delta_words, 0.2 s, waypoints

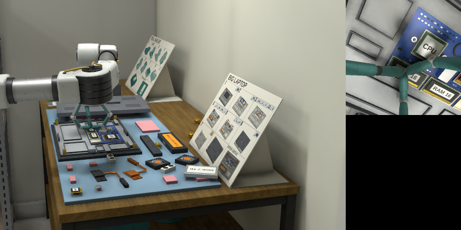R -291 544 1691, 0 100 1, 30 1 -95, 4, tips 0 -6 164, 10 6 165, -6 4 165. Base. Camera 553, 0 27 96, 100 -1 0

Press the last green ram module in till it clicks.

R down 15 near 1 tipaway 0 close 2t500500501i496497501m502498501
